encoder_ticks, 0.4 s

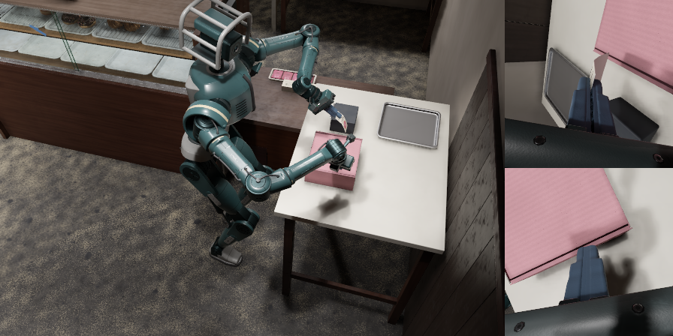R joints 78 38 -75 86 -86 74 -32, 543 -111 955, 10 44 -89, 98 -22 1, 0. L joints 92 42 -98 129 -145 84 3, 488 125 996, 78 0 -63, -63 -1 -78, 0. Torso joints 380. Base. Camera 590 -1287 2300, -21 61 -76, 96 29 -4
2934,2481,1199,3030,1067,2890,1681,0,3090,2526,934,3520,402,3007,2087,0,380,0,0,2048

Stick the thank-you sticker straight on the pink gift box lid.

2935,2482,1200,3030,1068,2891,1681,1,3071,2309,929,3353,363,3042,2138,0,379,0,0,2048
